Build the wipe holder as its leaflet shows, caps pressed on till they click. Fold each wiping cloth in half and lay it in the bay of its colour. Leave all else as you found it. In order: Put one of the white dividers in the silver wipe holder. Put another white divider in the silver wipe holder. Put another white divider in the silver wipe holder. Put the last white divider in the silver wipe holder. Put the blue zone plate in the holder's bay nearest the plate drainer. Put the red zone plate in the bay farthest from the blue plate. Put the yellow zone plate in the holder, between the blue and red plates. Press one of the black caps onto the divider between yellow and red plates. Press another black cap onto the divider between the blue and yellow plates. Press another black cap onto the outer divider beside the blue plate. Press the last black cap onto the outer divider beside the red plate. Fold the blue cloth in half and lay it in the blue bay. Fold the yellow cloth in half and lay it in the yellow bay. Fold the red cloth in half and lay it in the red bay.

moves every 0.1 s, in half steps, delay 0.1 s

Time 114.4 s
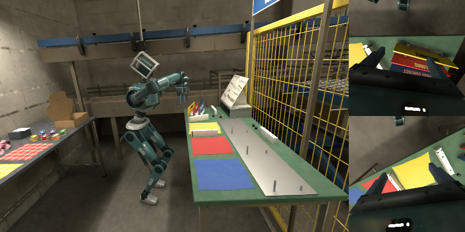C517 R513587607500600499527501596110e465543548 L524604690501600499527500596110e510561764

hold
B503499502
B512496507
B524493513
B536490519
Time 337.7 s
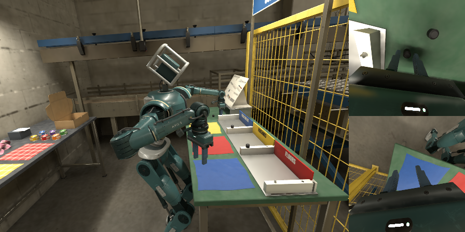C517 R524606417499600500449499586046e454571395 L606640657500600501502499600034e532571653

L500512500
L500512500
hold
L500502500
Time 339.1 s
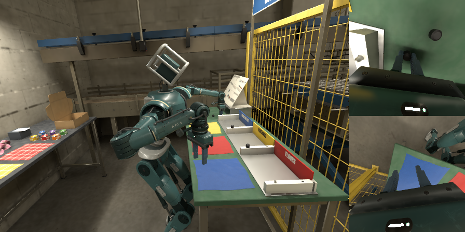C517 R524606417499600500449499586046e454571395 L606642657500600501502499600020e532572653

L499450501499500499500
L499438499
L499436490
L499440479
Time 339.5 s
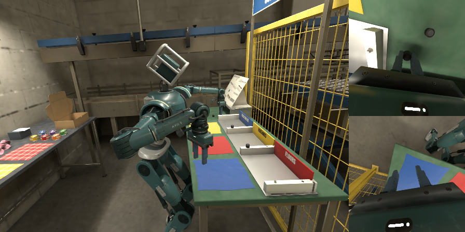C517 R524606417499600500449499586046e454571395 L606632657501600500502500600020e530570654

L497454460
L497466443499500501500
L499476436
L500482438
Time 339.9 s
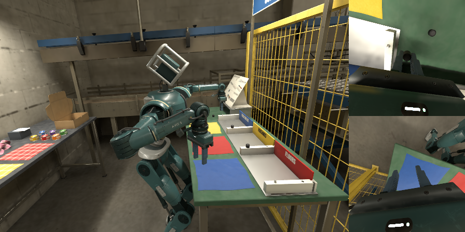C517 R524606417499600500449499586046e454571395 L605621649500600500502500600020e530570654

L497486449
L497488463
L499494482
hold
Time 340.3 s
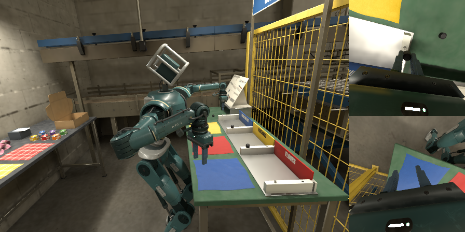C517 R524606417499600500449499586046e454571395 L605618638500600500502500600020e531570654

hold
hold
hold
L501510499
L501520499
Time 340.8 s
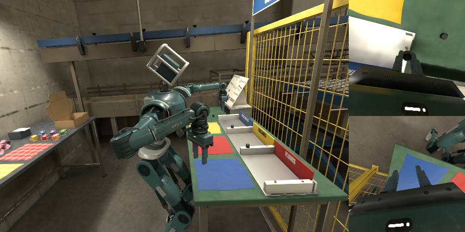C517 R524606417499600500449499586046e454571395 L605618637500600499502501600020e531570654

L500524500
L500524500
L500524500
L500520500501500499500
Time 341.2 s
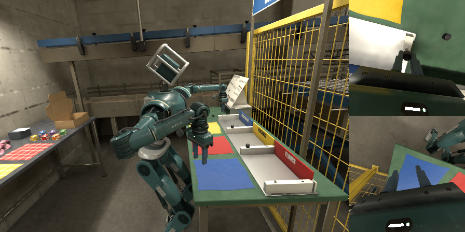C517 R524606417499600500449499586046e454571395 L605623637500600499502501600020e531570654

L500512500
hold
hold
hold
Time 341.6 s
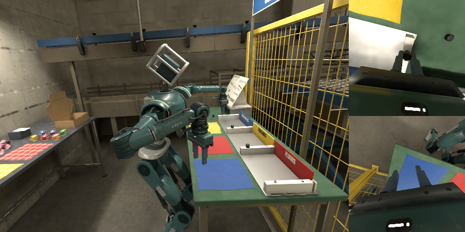C517 R524606417499600500449499586046e454571395 L605625637501600500502500600020e531570654

L500500503
L500502503
L500504503
L500504500
L500504500
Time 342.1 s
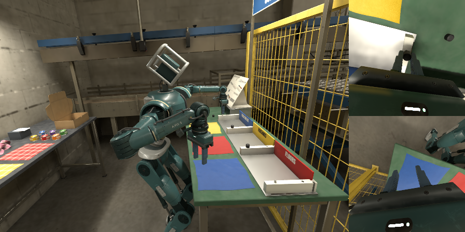C517 R524606417499600500449499586046e454571395 L605626637501600500502500600020e531570654

L500506500
L500506500
L500504500
L500504500
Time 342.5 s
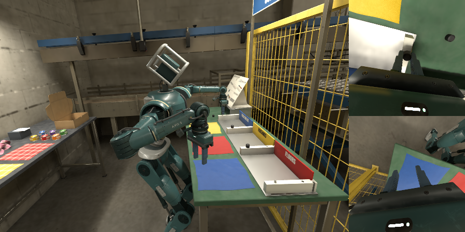C517 R524606417499600500449499586046e454571395 L605627637500600500502500600020e531570654

L500506500
L500506500
L501506501
hold
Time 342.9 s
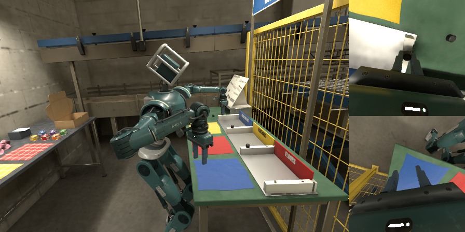C517 R524606417499600500449499586046e454571395 L605628637501600500502500600020e531570654

L500506500
L500506500
L500506503
hold
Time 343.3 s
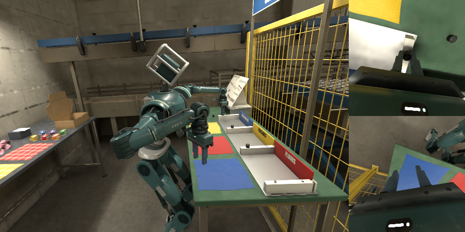C517 R524606417499600500449499586046e454571395 L605629637500600500502500600020e531570654

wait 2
L500506500
L500512500
L501516501
L500518503
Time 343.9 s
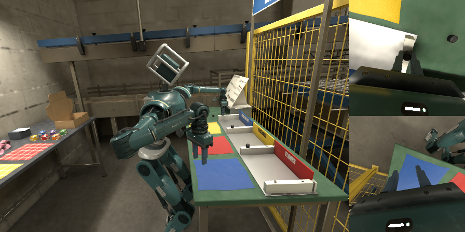C517 R524606417499600500449499586046e454571395 L605630637501600500502500600020e531570654

L500518503
L500520503
hold
L500522503
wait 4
L501506501
L501508501
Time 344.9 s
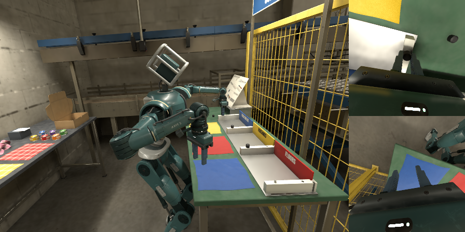C517 R523606417499600500449499586046e454571395 L605630637501600500502500600020e531570654

L501504501
L501500501
L501496501
L501494501
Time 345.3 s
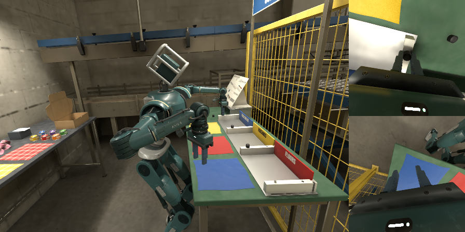C517 R524606417499600500449499586046e454571395 L605630637500600500502500600020e531570654

L501492501
hold
hold
L500500500
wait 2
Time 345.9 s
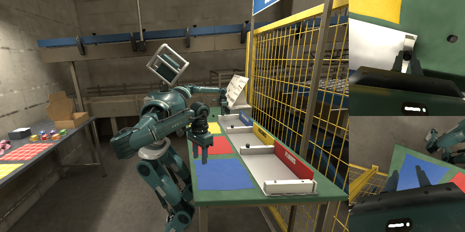C517 R524606417499600500449499586046e454571395 L605630637500600500502500600020e531570654

hold
L500500500500500500514
hold
hold
hold
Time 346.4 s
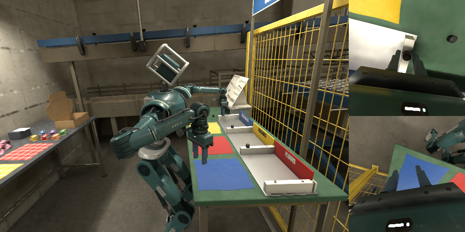C517 R524606417499600500449499586046e454571395 L605630637500600500502500600034e531570654

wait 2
L500478500
L500458506499500501500
L493450521
L483454540
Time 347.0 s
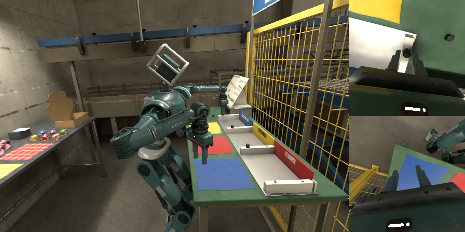C517 R524606417499600500449499586046e454571395 L605625637500600500502500600034e531570654

L473472558
L467494569
L466504573
L466504573
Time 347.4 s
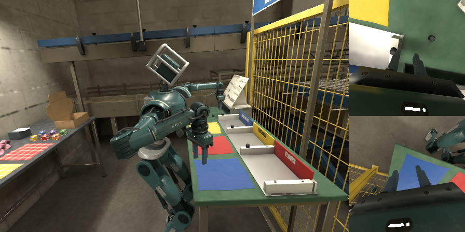C517 R524606417499600500449499586046e454571395 L600619649500600500502500600034e524567655

L466508573
L469518568
L479544547
L490564524
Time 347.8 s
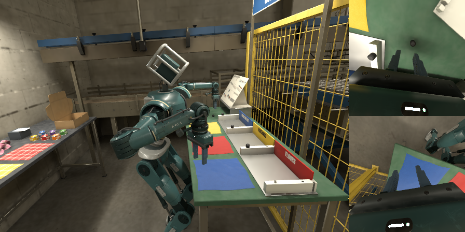C517 R524606417499600500449499586046e454571395 L593621666500600500502500600034e518564656

L496560510
L499546501
L500524500
hold
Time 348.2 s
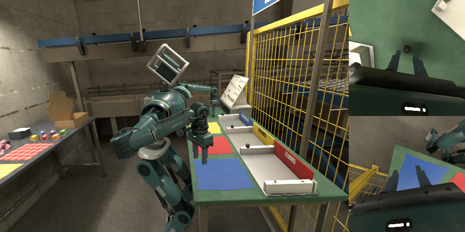C517 R524606417499600500449499586046e454571395 L591633669500600500502500600034e518564656

hold
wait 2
L500510500
L500522500
L500526500
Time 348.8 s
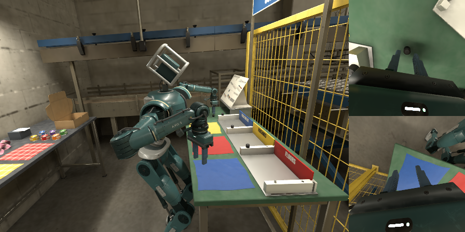C517 R524606417499600500449499586046e454571395 L591635669500600500502500600034e518564656

L500524500
L500524500
L500524500500498500500
L501514501
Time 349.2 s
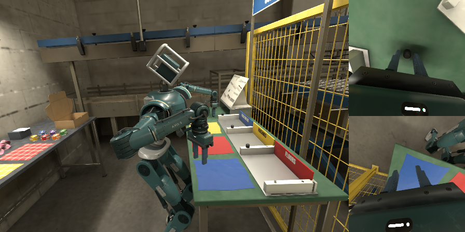C517 R524606417499600500449499586046e454571395 L591641669500600500502500600034e520565656

hold
hold
hold
L500500500500500500466
hold
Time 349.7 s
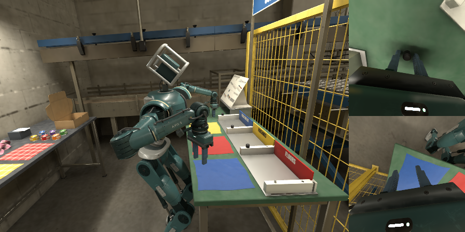C517 R524606417499600500449499586046e454571395 L591643669500600500501500600034e520565656

hold
hold
hold
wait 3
L500478500
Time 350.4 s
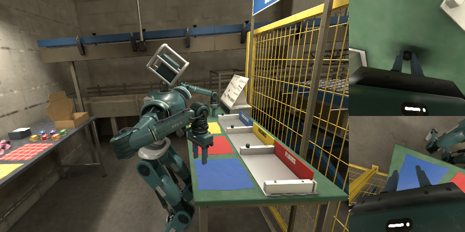C517 R524606417499600500449499586046e454571395 L591643669500600500501500600020e520565656

L500452500e484498501
L499426499501502499500e480498503
L501412493
L503416472
